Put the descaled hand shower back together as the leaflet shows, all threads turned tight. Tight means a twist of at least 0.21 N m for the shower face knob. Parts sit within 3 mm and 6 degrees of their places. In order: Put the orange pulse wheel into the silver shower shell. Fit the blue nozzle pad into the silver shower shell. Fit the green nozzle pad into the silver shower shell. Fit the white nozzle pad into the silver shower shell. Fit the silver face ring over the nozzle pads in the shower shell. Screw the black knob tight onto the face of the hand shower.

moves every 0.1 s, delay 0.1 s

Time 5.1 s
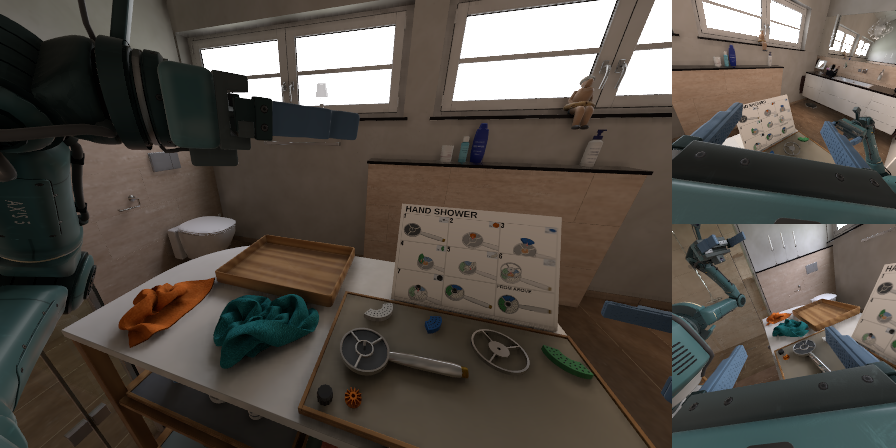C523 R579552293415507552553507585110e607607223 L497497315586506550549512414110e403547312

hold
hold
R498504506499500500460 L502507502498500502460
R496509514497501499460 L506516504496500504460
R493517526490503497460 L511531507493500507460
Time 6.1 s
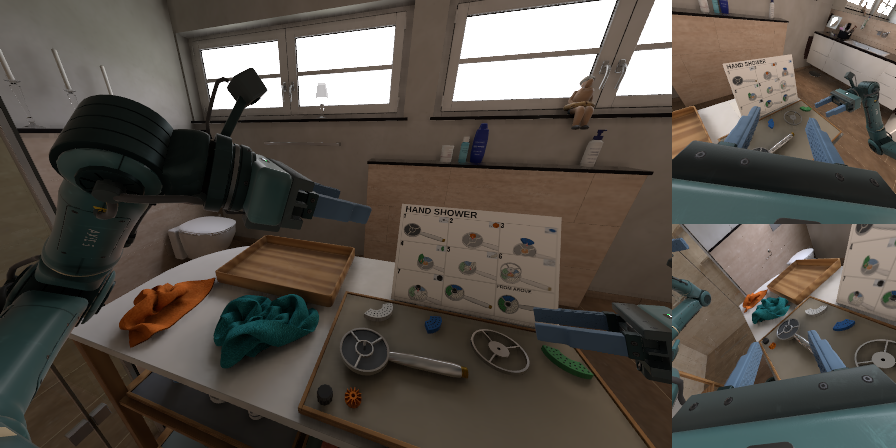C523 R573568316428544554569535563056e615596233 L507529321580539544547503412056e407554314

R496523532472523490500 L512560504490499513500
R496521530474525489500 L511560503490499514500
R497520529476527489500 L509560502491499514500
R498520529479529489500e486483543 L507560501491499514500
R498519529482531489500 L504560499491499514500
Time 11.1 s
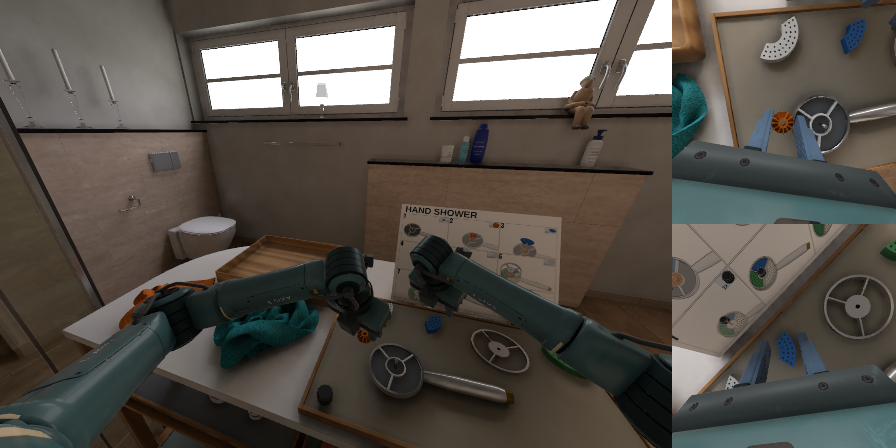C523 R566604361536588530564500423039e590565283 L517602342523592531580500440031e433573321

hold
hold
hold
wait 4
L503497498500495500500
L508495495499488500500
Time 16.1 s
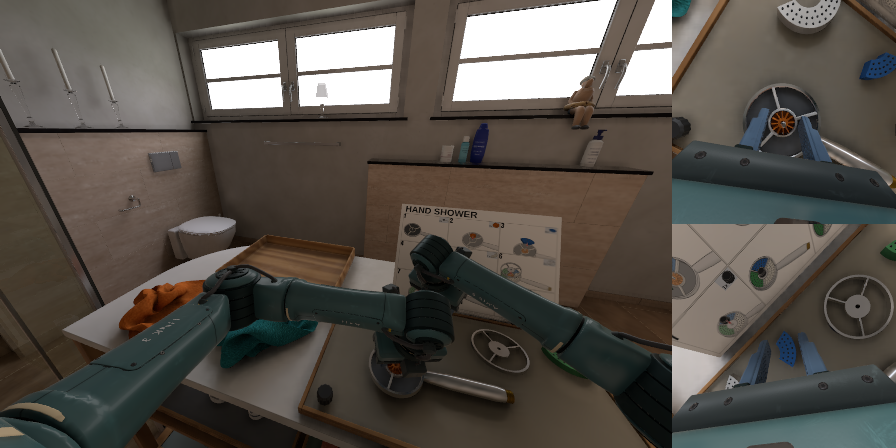C523 R566604361536588530564500423039e590565283 L532609331498592539600500505043e459563324

L492474511500503500500
L483468523500507501500
L474470534500514503500
L470475540501520504500
L468479542501524504500
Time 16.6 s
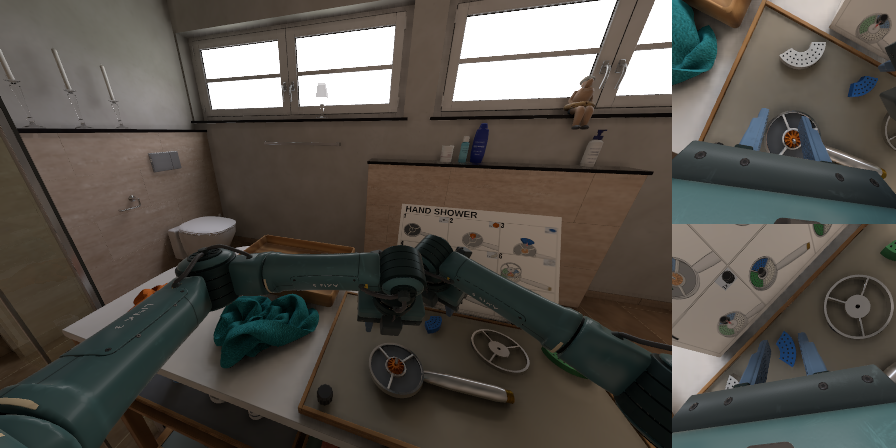C523 R566604361536588530564500423039e590565283 L521595345503592539599503485043e445554326

R500501500 L468482542501525505500
R498507499500499501500 L468484543502526505500
R497514499499498501500 L468486543503526505500
R498519499499498501500 L468489542503523505500
R498522499499498501500 L471492539503519504500
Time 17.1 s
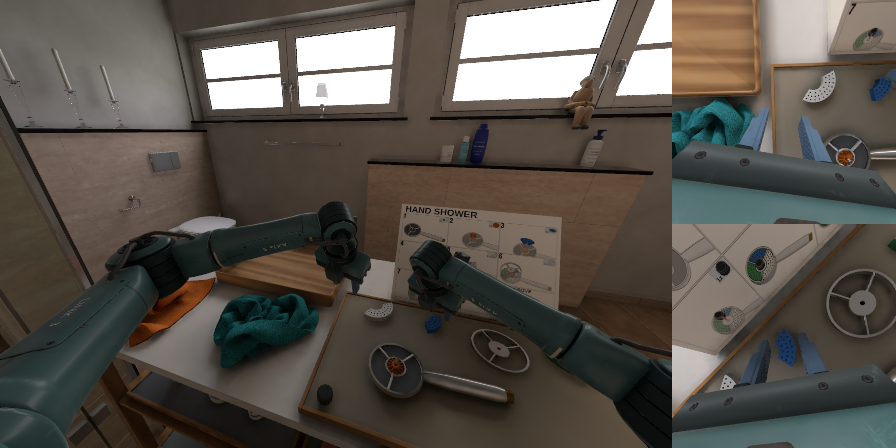C523 R565608360535589530566500425039e590567283 L505587366512591539583512446043e429550324

R499518499 L479497528502512502500
R500511500 L487502517502505501500
R500505500 L494503507
hold
hold
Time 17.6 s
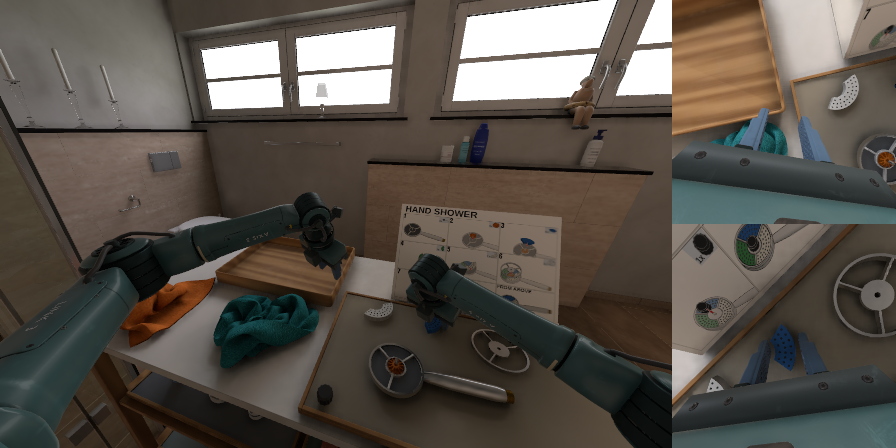C523 R565615360534589530567500425039e590570282 L497586376515591540574516435043e422550322

hold
R500500500500500500486
hold
hold
hold
hold
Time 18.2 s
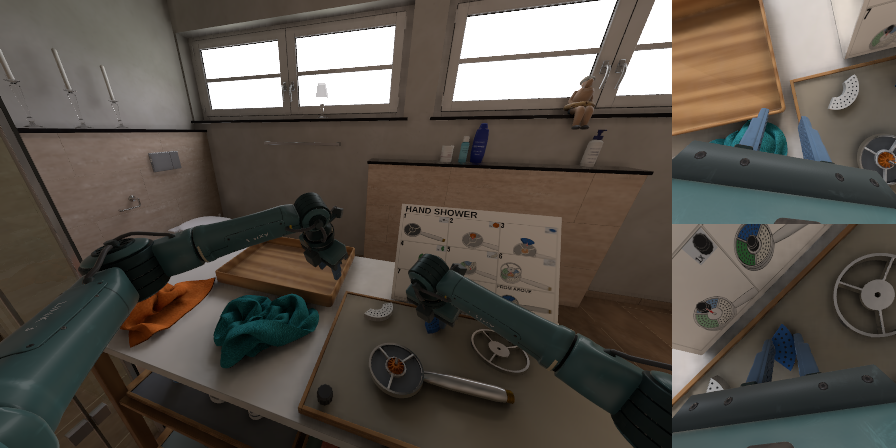C523 R565615360534589530567500425027e590570282 L497586376515590540574516435043e422550322

hold
R500500500500500500497
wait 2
R500492500
R498483499500499500500
R492476494497492501500
R485474489493483501500
R481479488490474502500
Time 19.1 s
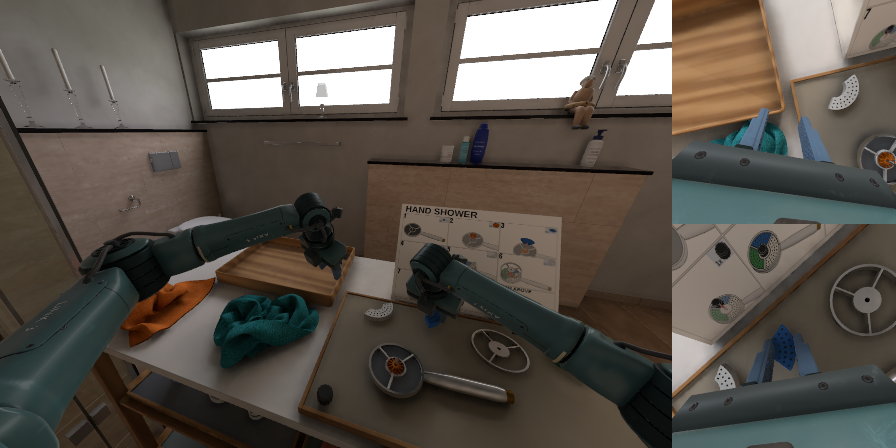C523 R562606357529591530576497435027e592566282 L497586376515590540574516435043e422550322

R480487488488467503500
R482493488489463503500
R482495488491462503500
R482496489493462504500
R483496489494461505500
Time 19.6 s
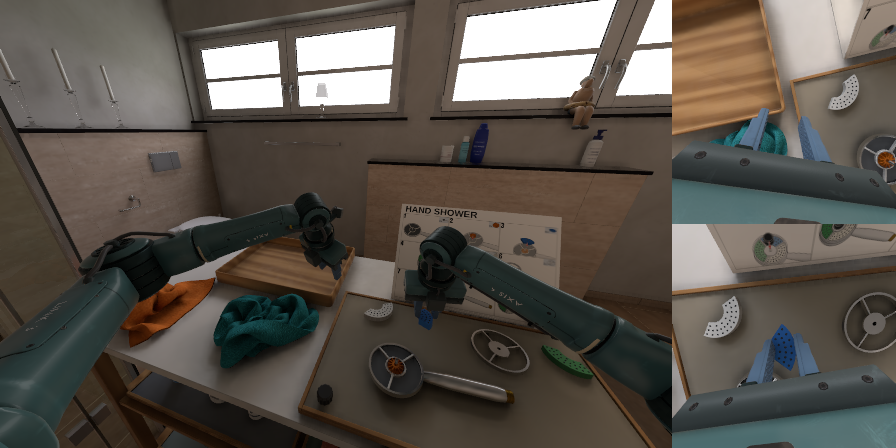C523 R551601351504597524600496497027e596563281 L497586376515590540574516435043e422550322

R483497489497461505500
R483498489499461505500
R482499489501461506500
R482498489503462507500
R482499488505462507500
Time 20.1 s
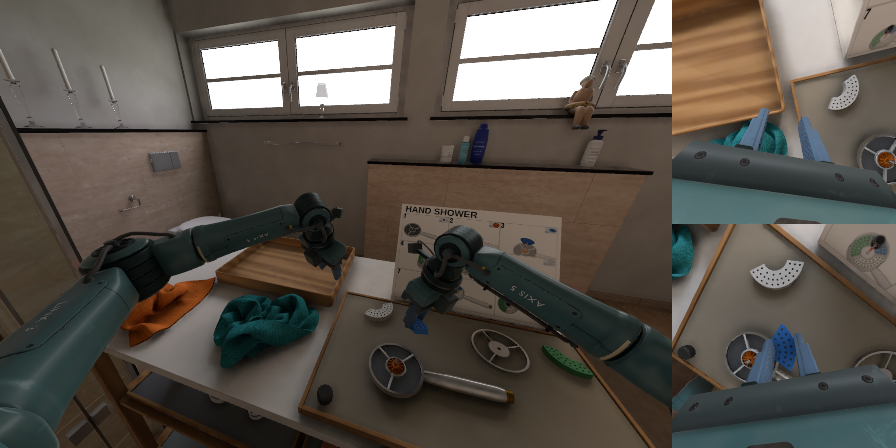C523 R542599345478596518576506565027e600564278 L497586376515590540574516435043e422550322

R482500488507462507500
R482502488509465507500
R482504487509469507500e502516493
R486507490506480505500
R490510493502491502500
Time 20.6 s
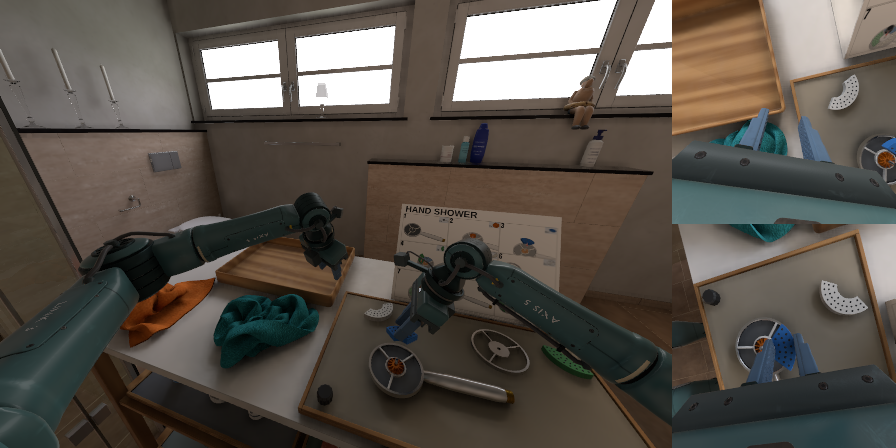C523 R533601339458590512529500596027e601569275 L497586376515590540574516435043e422550322

R495507496501497501500
R498503499
R500500500
hold
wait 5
R500501500
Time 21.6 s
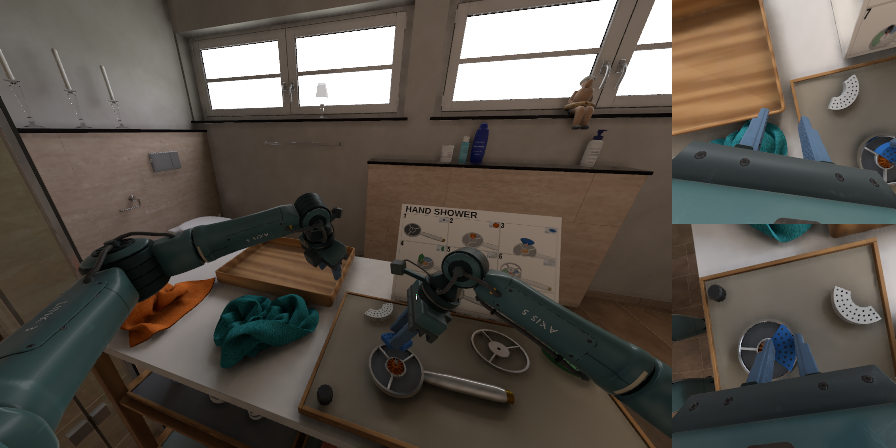C523 R531603338456589512524499597027e601572274 L497586376515590540574516435043e422550322

R501503500
R501505500500499500500
R501505501
R501505501499499500500
R501505500
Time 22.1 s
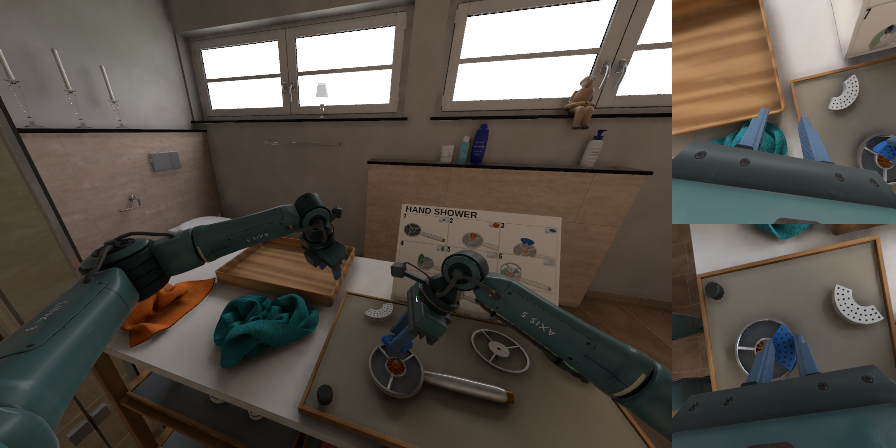C523 R532605338456589511523500597027e601573274 L497586376515590540574516435043e422550322

R500505500500499500500
R500505500
R500505500
R500505500
R500505500
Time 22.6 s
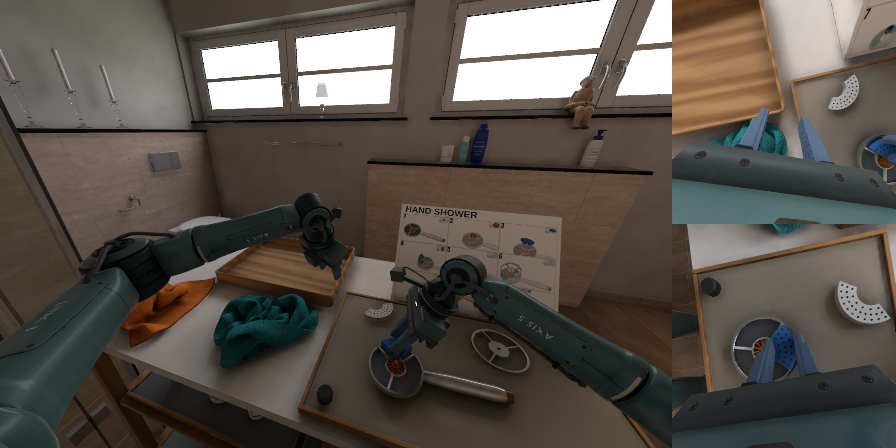C523 R532608338456589510522500598027e601574274 L497586376515590540574516435043e422550322

R500505500
R500505500
R500505500
hold
R500501500
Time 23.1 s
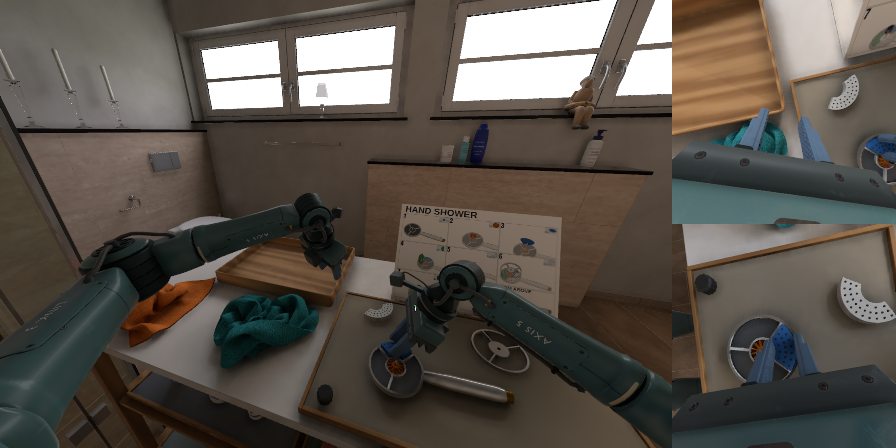C523 R532610338456589510522500598027e601575273 L497586376515590540574516435043e422550322

hold
hold
R500500500500500500510
hold
hold
hold
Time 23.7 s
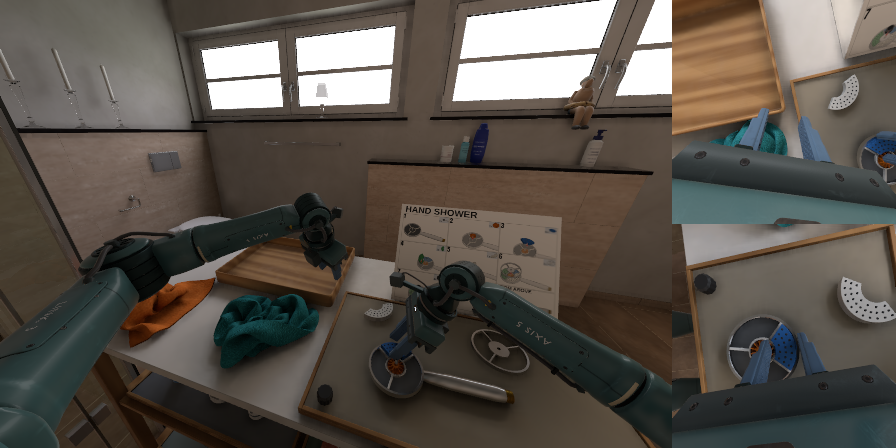C523 R532610338456589510522500597037e601575273 L497586376515590540574516435043e422550322

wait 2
R500493500
R503485500
R518479499500502499500
R536479498499504499500
R550485497499509499500
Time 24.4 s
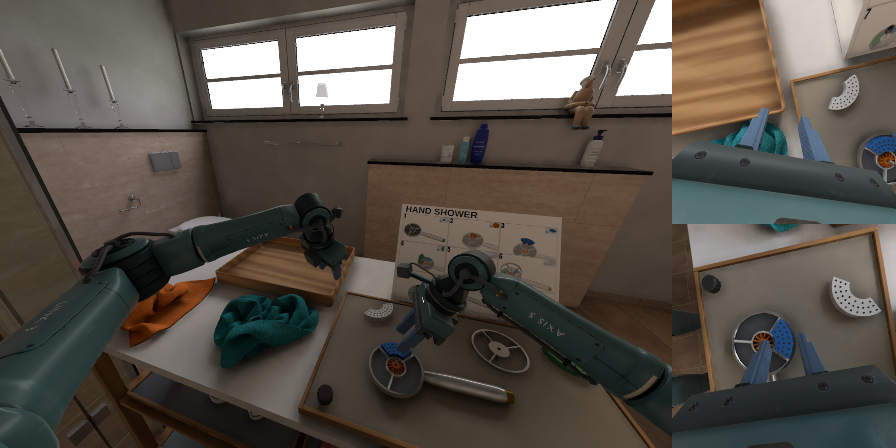C523 R537604338457590511524500597037e603573273 L497586376515590540574516435043e422550322

R557492497499514499500
R560496498499517498500
R561498498499518498500
R561501498500519499500
R561502498500520500500
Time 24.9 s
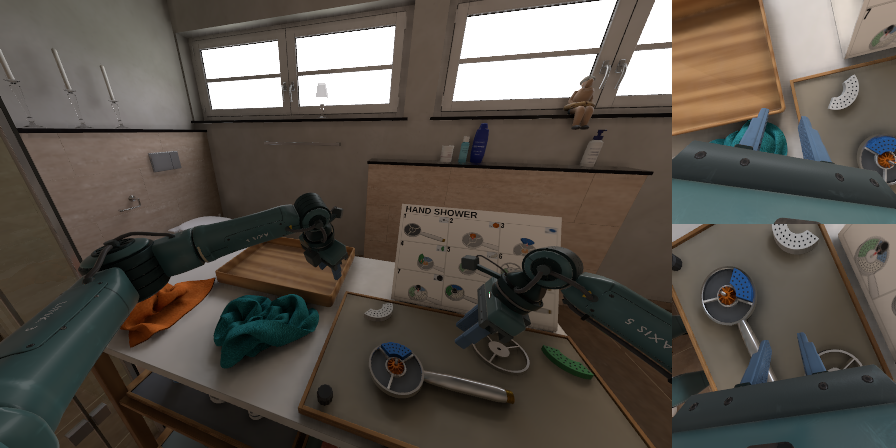C523 R569600336464591521551500586037e617569260 L497586376515590540574516435043e422550322

R560502498500519500500
R560502498501519500500
R561504498501518501500
R561505498501517501500
R557506498501515501500
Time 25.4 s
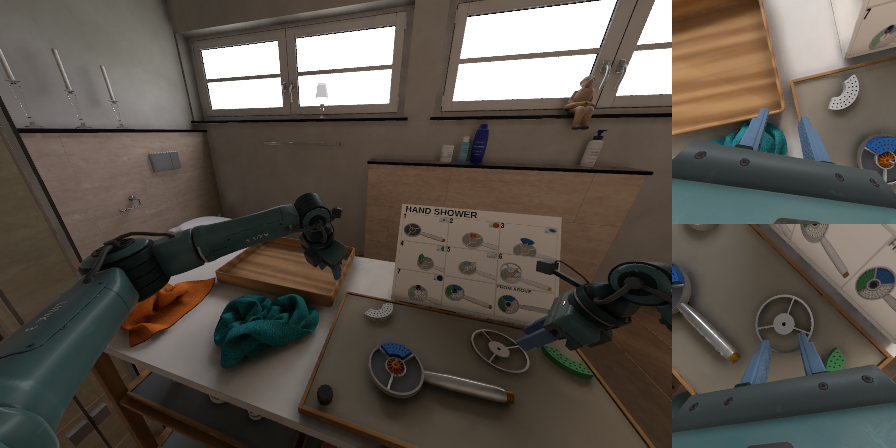C523 R606602335474590534579500561037e627567243 L497586376515590540574516435043e422550322

R550508498501511501500
R536508498501506500500
R521507499
R509505499
R503502500
